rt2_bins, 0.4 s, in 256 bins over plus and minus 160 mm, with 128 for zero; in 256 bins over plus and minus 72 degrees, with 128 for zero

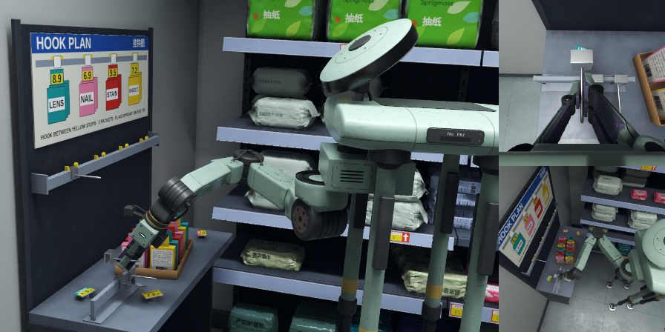R 723 -12 123, 56 -13 -82, -22 -98 0, 3. Base. Camera 394 1345 720, 1 -97 -23, -100 -2 5

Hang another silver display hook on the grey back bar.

0 137 81 205 128 129 128 255 128 128 128
